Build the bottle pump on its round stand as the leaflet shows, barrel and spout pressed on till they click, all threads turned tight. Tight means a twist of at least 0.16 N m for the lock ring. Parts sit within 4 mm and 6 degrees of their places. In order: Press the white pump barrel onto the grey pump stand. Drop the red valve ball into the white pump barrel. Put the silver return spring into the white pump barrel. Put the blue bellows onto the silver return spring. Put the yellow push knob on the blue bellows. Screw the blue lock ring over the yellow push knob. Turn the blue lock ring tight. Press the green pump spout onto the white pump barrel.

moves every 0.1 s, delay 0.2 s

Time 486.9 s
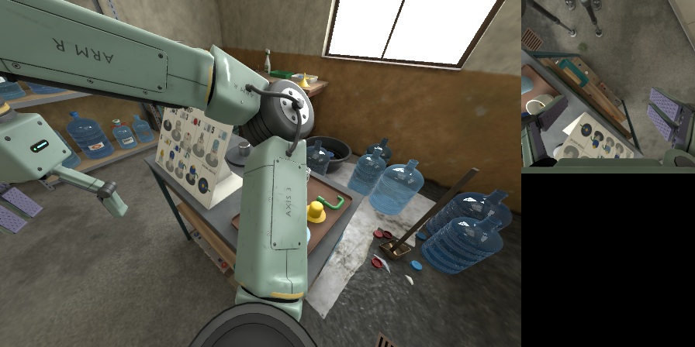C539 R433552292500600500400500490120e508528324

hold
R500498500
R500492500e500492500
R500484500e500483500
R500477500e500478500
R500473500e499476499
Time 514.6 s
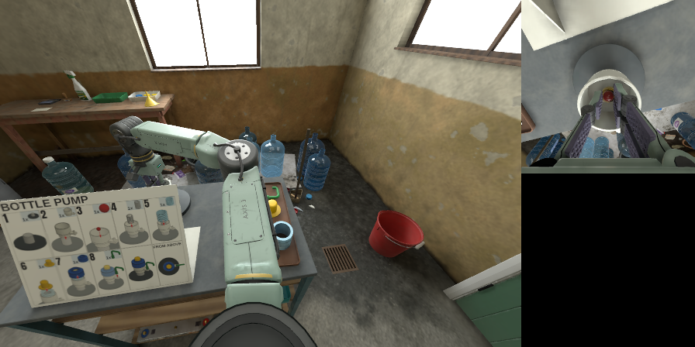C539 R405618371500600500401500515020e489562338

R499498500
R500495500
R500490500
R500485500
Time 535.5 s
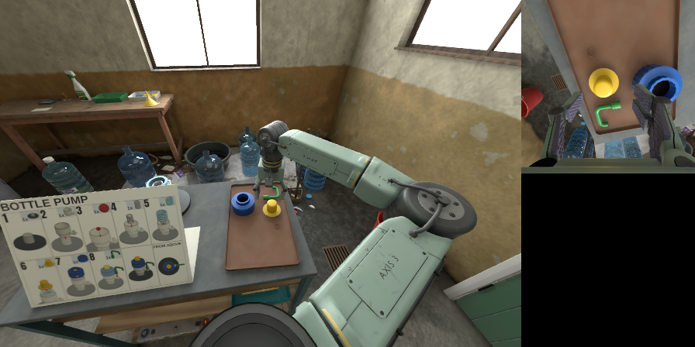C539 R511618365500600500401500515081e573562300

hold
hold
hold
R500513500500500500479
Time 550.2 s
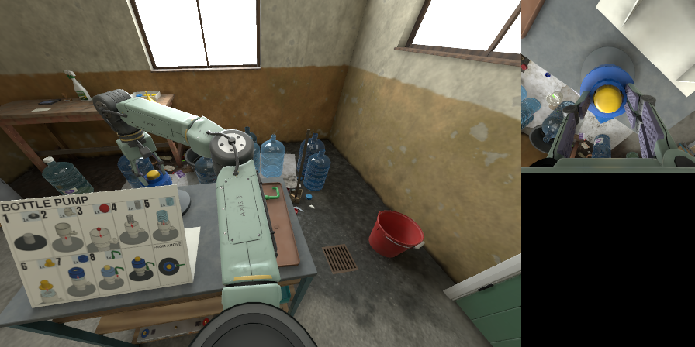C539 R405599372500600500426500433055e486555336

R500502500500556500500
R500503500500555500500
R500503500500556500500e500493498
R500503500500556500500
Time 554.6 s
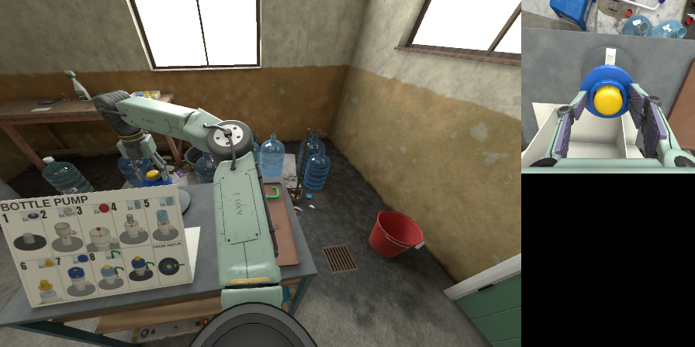C539 R405600372500600500595500532066e486549334

R500500500500442500500
R500500500500440500500
R500500500500441500500
R500500500500441500500
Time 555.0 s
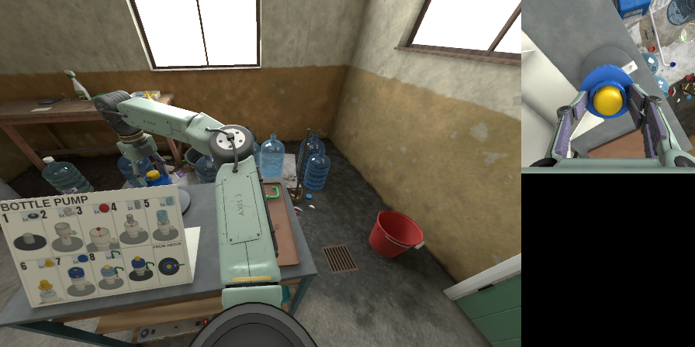C539 R405600372500600500537500593066e486552335

R500501500500441500500
R499500500500440500500
R500500500500442500500
R500500500500441500500
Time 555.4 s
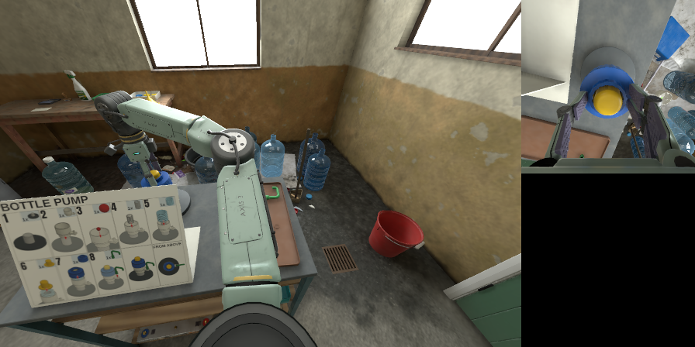C539 R405600372500600500461500592066e486554336

R500500500500441500500
R500500500500442500500
R500500500500441500500
R500500500500440500500
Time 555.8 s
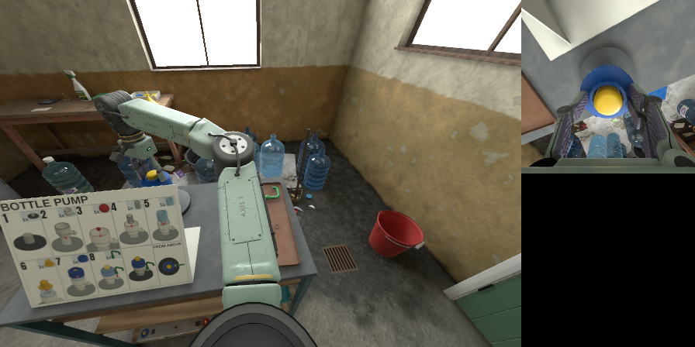C539 R405600372500600500402500521066e486556336

R500500500500441500500
R500501500500446500500
R500500500501465500500
hold
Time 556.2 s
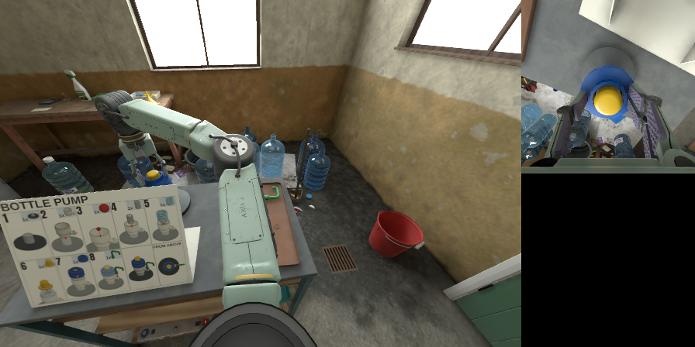C539 R405600372500600500422500438066e486558336

hold
hold
R500501500500500500477
R500501500500502500500
R500501500499514500500
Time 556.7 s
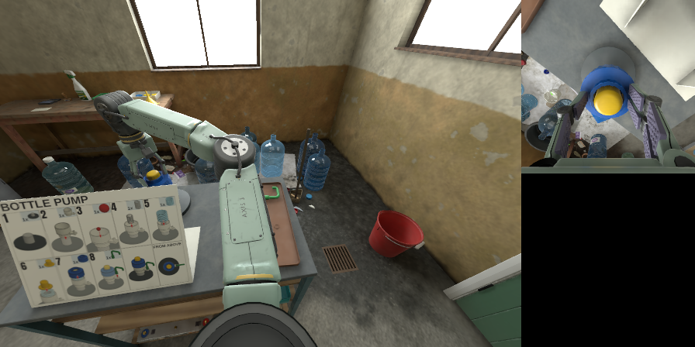C539 R405600372500600500436500423066e486558336

R500501501500528500500
R499502500500542500500
R500502500500551500500
R500502500500556500500
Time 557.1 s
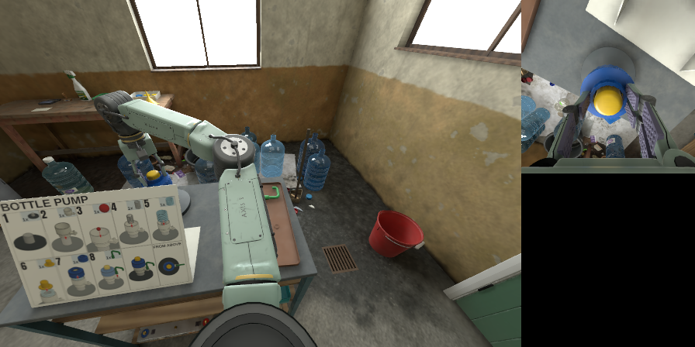C539 R405600372500600500422500437056e486558336

R500502500500557500500
R500502500500555500500
R500502500500555500500
R500503500500556500500
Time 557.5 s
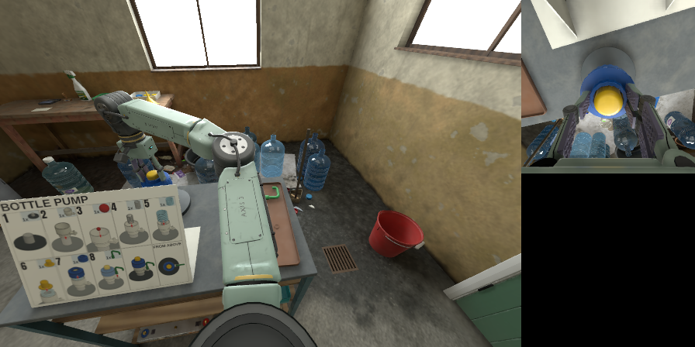C539 R405600372500600500401500511055e486557336

R500503500500556500500
R500503500500557500500
R500503500500555500500
R500503500500556500500e501500500
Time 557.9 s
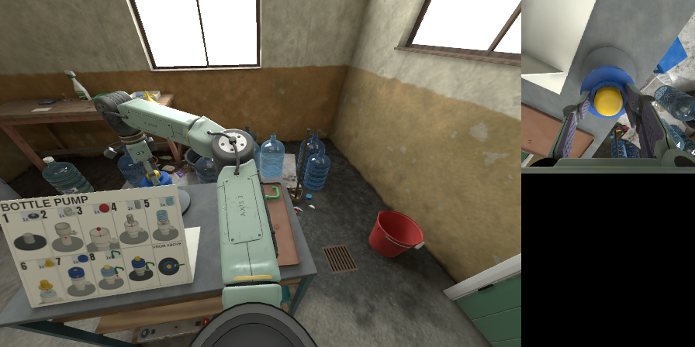C539 R405601372500600500449500586055e486555336

R500503500500557500500
R500503500500556500500
R500503500500555500500
R500503500500556500500
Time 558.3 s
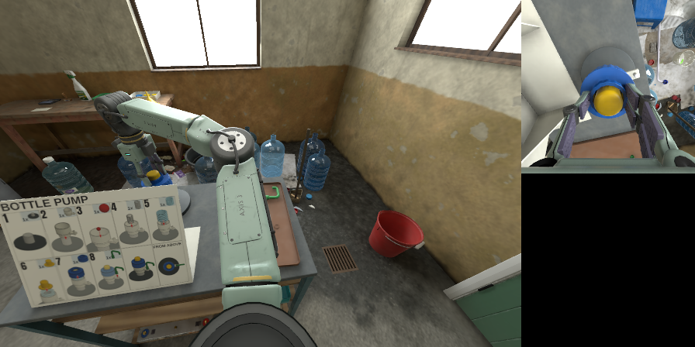C539 R405601371500600500529500596055e486554335

R500503500500556500500
R500503500500556500500
R500503500500555500500
R500503500500556500500
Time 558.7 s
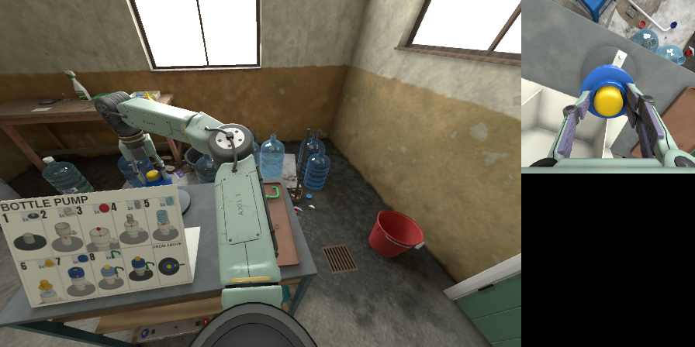C539 R405601372500600500585500552055e486551335

R500503500500557500500
R500503500500557500500
R500503500500556500500
R500503500500555500500
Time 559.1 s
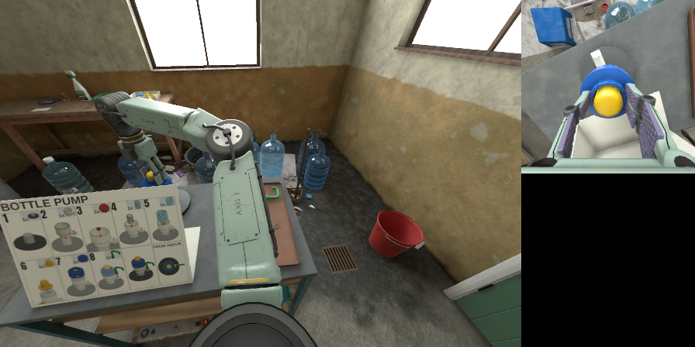C539 R405601372500600500593500463055e486548334

R500503500500555500500
R500503500500555500500
R500503500500552500500
R500503500500534500500
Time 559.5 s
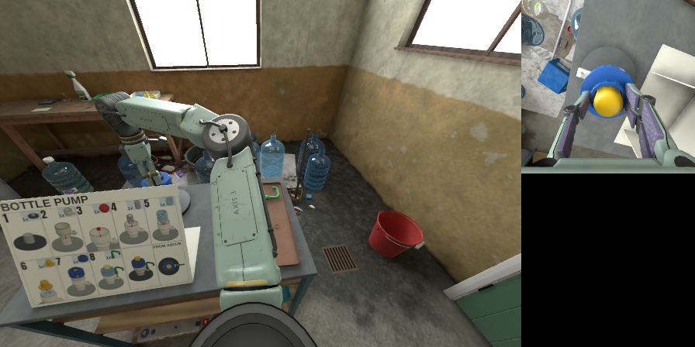C539 R405601372500600500537500407055e486545333

R500503500500513500500
hold
hold
R500502500500500500511
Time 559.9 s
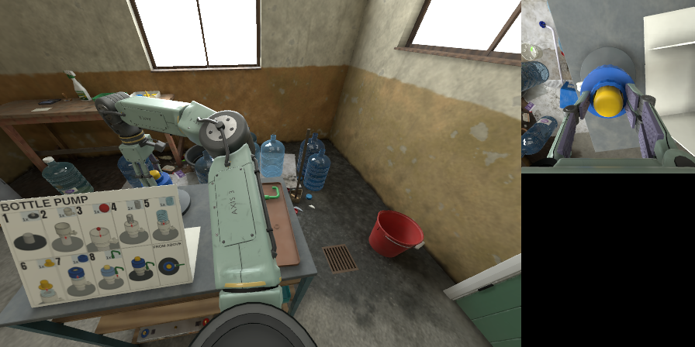C539 R405601372500600500497500400055e486543332

R500501500
hold
R500501500500495500500
R500500500500477500500
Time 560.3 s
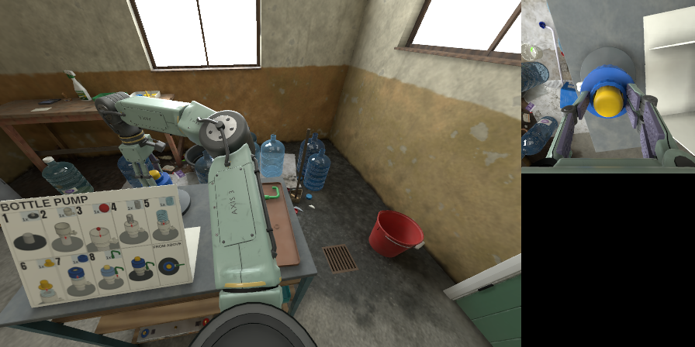C539 R405601372500600500497500400062e486543331

R500500500500457500500
R500500500500447500500
R500500500500445500500
R500500500500444500500
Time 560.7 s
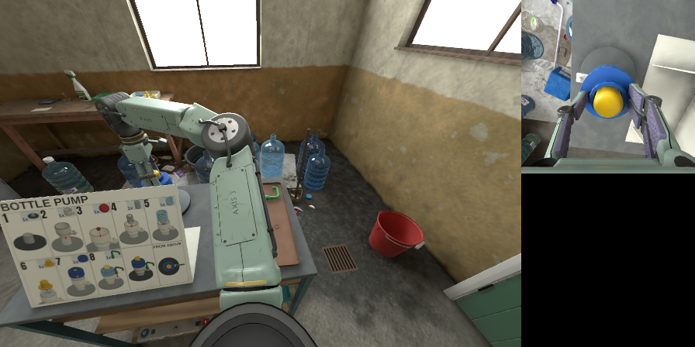C539 R405601372500600500539500408066e486544332

R500501500500444500500
R499500500500445500500
R500500500500445500500
R500500499500445500500
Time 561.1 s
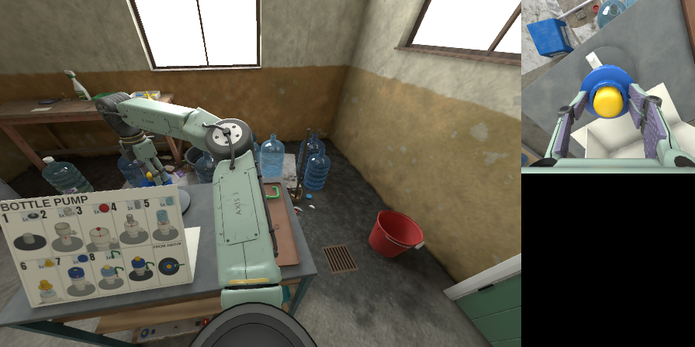C539 R405601372500600500594500466066e486548333

R500500500500445500500
R500500500500445500500
R500501500500444500500
R500500500500444500500
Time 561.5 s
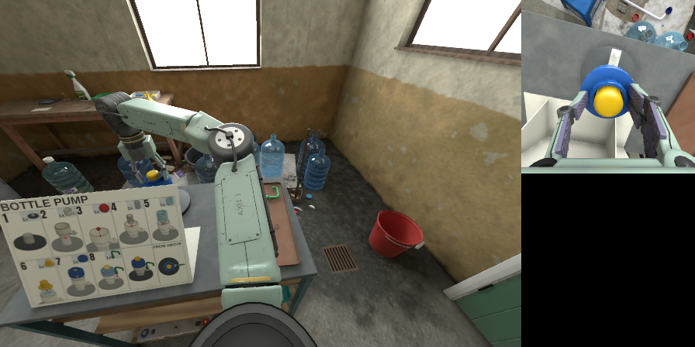C539 R405601372500600500589500545066e486551334

R500500500500445500500
R500500500500445500500
R500500500500446500500
R500500500500446500500
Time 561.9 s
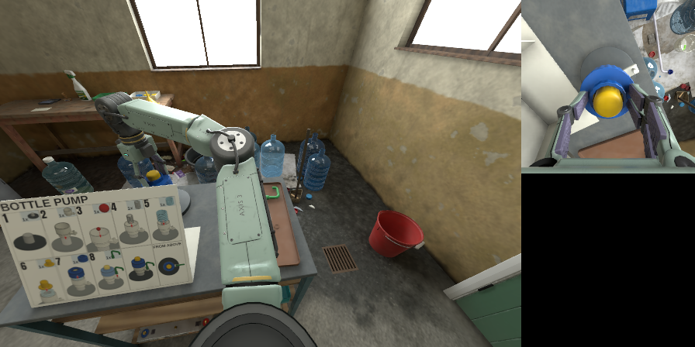C539 R405601372500600500526500596066e486553335

R500500500500446500500
R500500500500444500500
R500500500500444500500
R500500500500445500500
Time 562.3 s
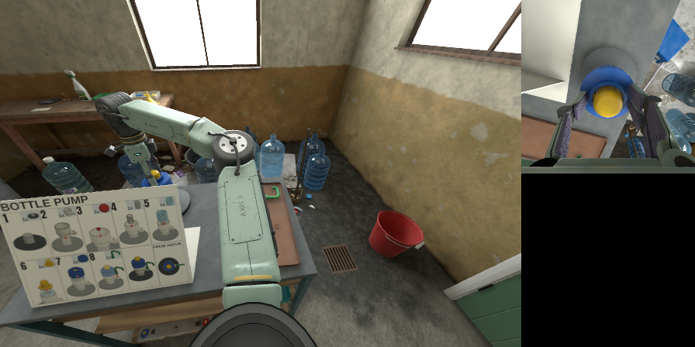C539 R405601372500600500448500586066e486555336

R500500500500444500500
R500500500500445500500
R500500500500449500500
R500501500500468500500
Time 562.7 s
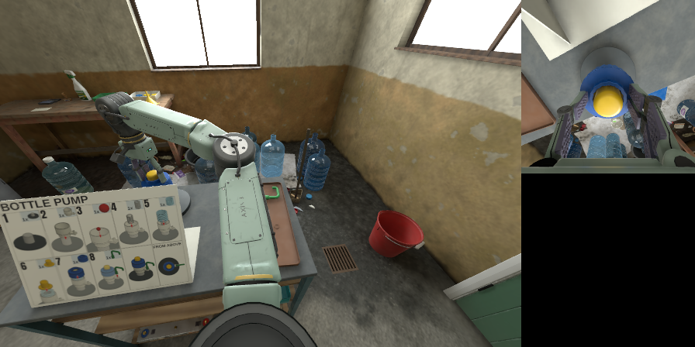C539 R405601372500600500402500520066e486557336

hold
R500500500
R500500500500500500500
hold
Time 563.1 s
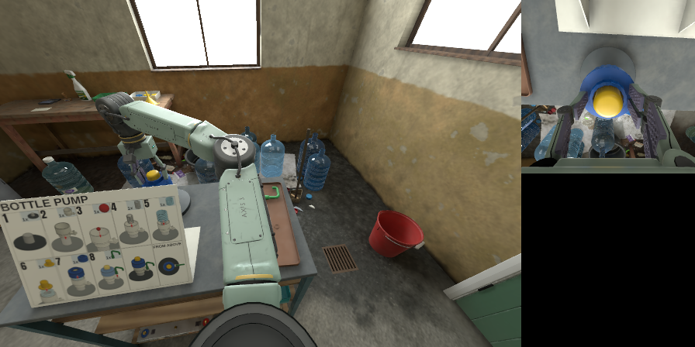C539 R405601372500600500402500481066e486558336

R500500500500500500477
hold
hold
hold
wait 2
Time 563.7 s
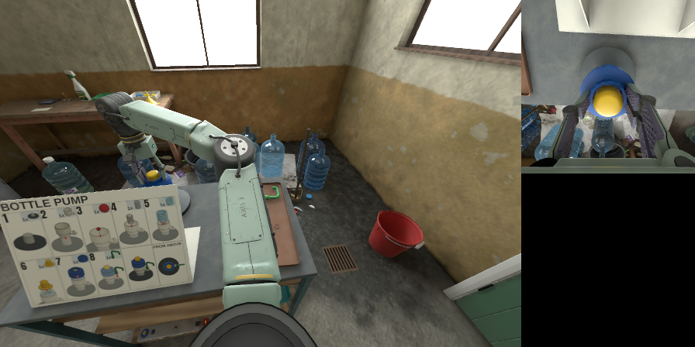C539 R405601372500600500402500481056e486558336

hold
hold
R500502500500502500500
R500502500500514500500
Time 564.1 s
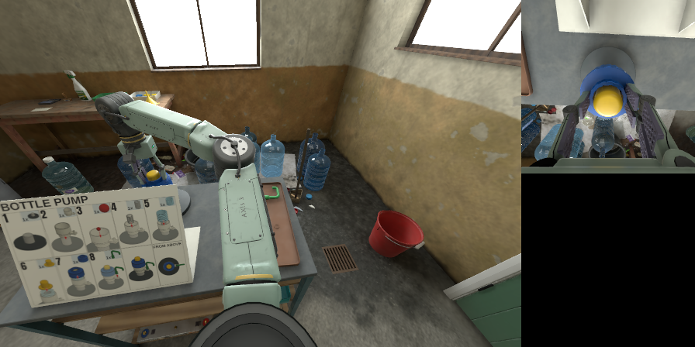C539 R405601372500600500402500481055e486558336

R500502500500528500500
R500503499500543500500
R500503499500553500500
R500503500500557500500
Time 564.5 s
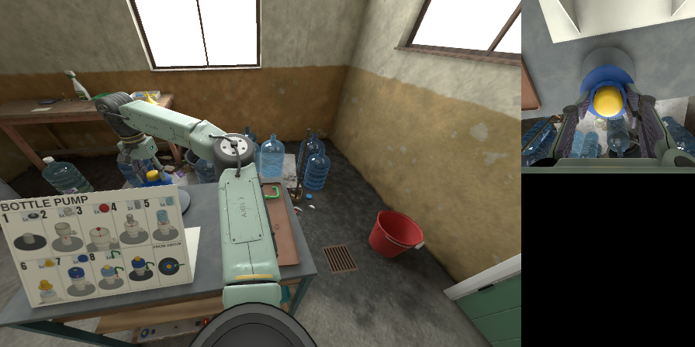C539 R405601372500600500400500510055e486558336

R500503500500559500500
R500503500500559500500
R499503499500559500500
R499503499500557500500
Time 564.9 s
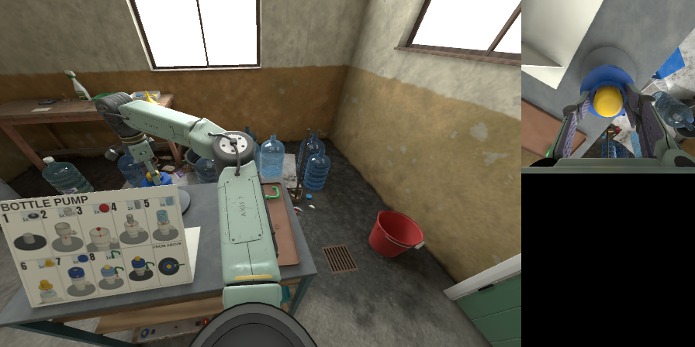C539 R405601372500600500432500573055e486556336

R499503500500557500500
R499503500500560500500
R499503500500559500500
R499503500500558500500
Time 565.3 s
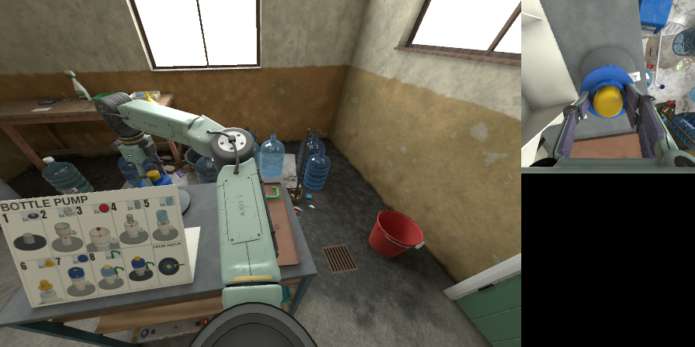C539 R405601372500600500522500598055e486554336

R499503500500559500500
R499503500500558500500
R499503500500560500500
R499503500500558500500
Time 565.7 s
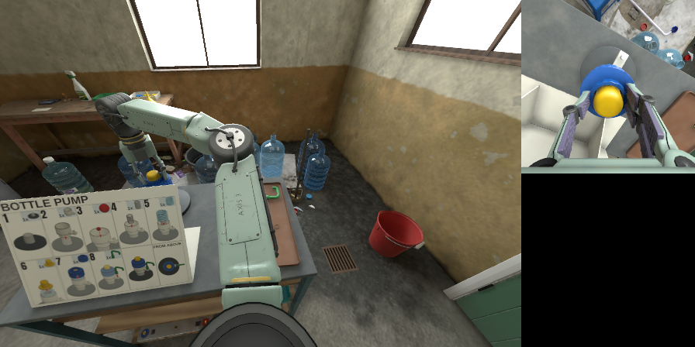C539 R405602372500600500582500557055e486551335

R499503500500556500500
R499503500500545500500
R500503500500535500500
R500503501500528500500
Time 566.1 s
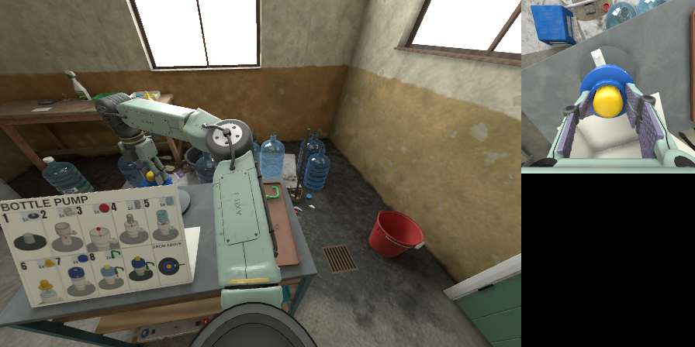C539 R405602372500600500594500467055e486548334

R500503501500528500500
R500503500500528500500
R500503500500525500500
R500503500500517500500
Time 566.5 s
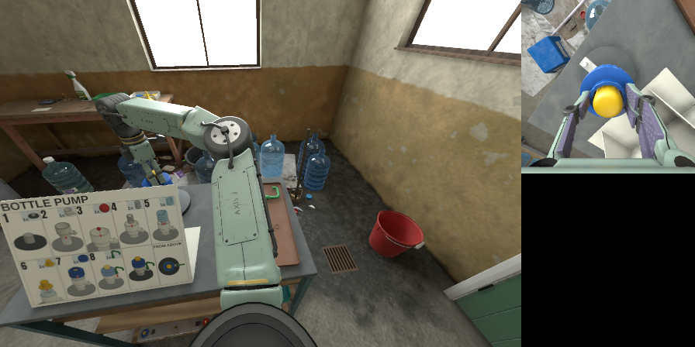C539 R405602372500600500572500431055e486547333

hold
hold
hold
R500500500500500500500
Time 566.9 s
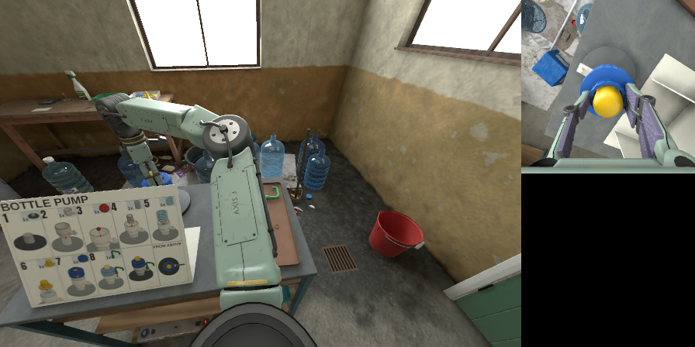C539 R405602371500600500559500419055e486545333

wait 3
R500501500500500500511
R500501500500501500500
R500502501
R500501501500501500500
R500499500
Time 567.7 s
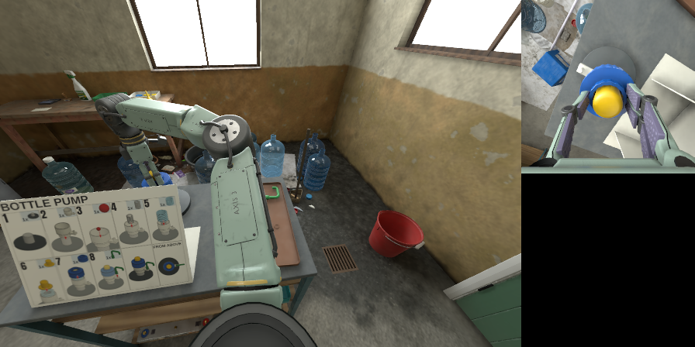C539 R405602371500600500558500419062e486546333

R500496500
R500490500
R500482500
R506476500500501500500
